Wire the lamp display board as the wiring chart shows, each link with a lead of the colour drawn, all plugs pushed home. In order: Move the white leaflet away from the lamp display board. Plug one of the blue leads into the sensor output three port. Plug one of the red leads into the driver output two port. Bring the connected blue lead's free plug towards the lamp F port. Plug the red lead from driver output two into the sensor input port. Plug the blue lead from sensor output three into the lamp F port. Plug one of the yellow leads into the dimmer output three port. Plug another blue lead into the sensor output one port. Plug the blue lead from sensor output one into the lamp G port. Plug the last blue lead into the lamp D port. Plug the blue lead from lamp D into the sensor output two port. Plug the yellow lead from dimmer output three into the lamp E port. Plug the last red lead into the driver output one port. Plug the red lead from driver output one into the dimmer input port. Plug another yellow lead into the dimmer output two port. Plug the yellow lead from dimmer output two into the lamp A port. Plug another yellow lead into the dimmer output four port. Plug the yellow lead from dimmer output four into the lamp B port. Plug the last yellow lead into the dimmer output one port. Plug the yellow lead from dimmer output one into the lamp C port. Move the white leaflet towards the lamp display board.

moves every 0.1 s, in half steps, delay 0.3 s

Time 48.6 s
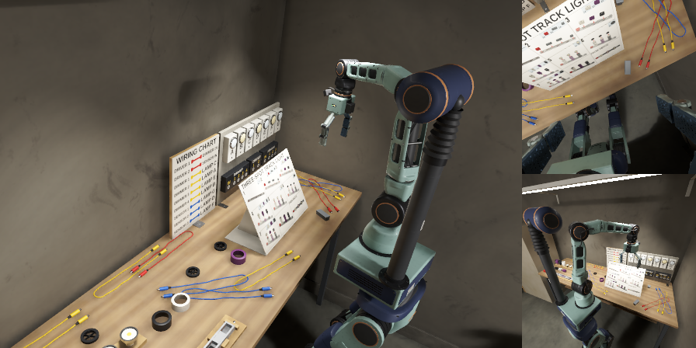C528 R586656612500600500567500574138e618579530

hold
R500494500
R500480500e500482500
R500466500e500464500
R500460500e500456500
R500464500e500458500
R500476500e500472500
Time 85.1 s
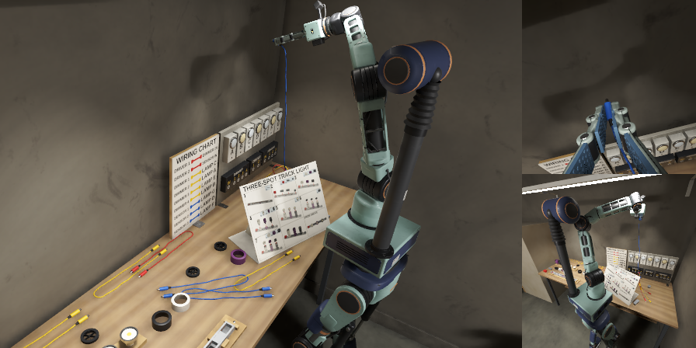C528 R526574644421541545550500587010e583576530

hold
hold
hold
hold
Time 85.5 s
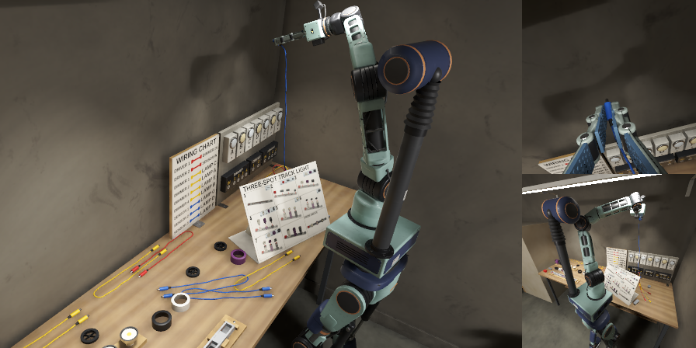C528 R526574644421541545550500587010e583576530

hold
hold
hold
hold
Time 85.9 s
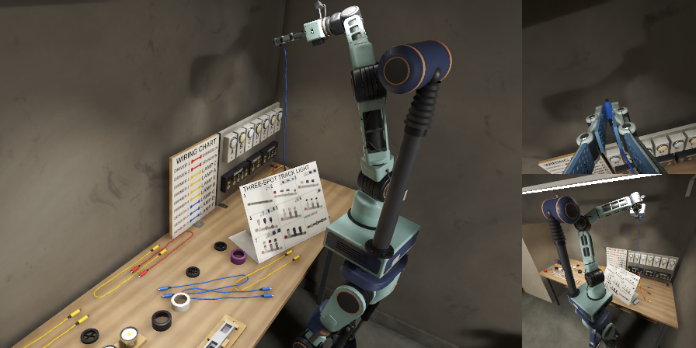C528 R526574644421541545550500587010e583576530

hold
hold
R509522508
R519546516
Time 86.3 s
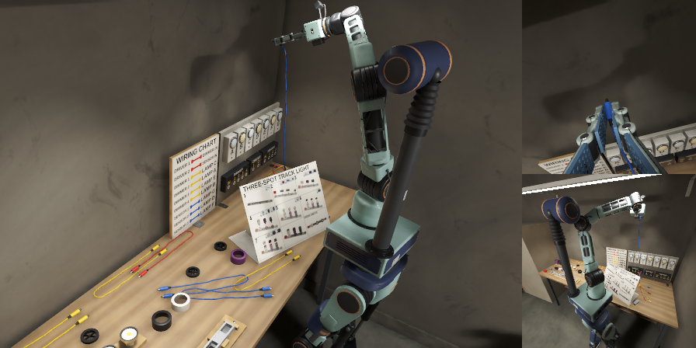C528 R526574644421541545550500587010e583576530

R528562524e502498502
R532570526e503498507
R531574528e510494512
R533576529
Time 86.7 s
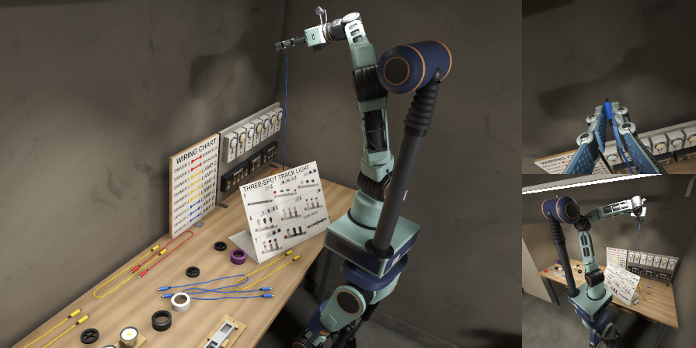C528 R530582647421540545550500587010e584576530

R535572531
R534570533498502498500e527490528
R536570535e532488535
R536568537e545486541
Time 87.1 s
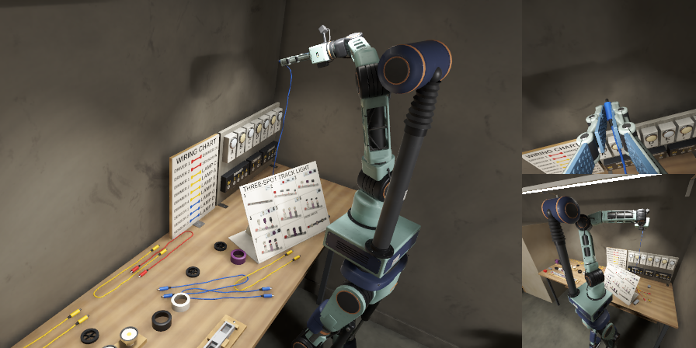C528 R536596653420540545550500587010e587574533

R537564542
R540562544498502498500
R540560544499502496500
R540558546
